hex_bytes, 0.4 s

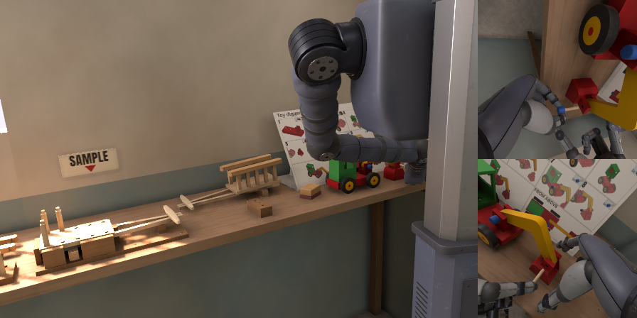R 569 369 1337, -14 98 -11, -61 0 80, 96, tips 15 -13 123, 24 104 125, 6 106 125, -10 40 66, -21 38 59. L 571 385 1282, 33 0 94, 0 -100 0, 2, tips 15 -35 124, 16 -60 125, 6 -45 63, -10 -42 56, -22 -42 51. Base. Camera 443, -2 24 97, 100 7 0

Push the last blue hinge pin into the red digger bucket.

80579987680080080000C8008008008008008008008008008008008008008008008357F88387E67E47FDFF0800800800800800800800800800800800800800800800800800800
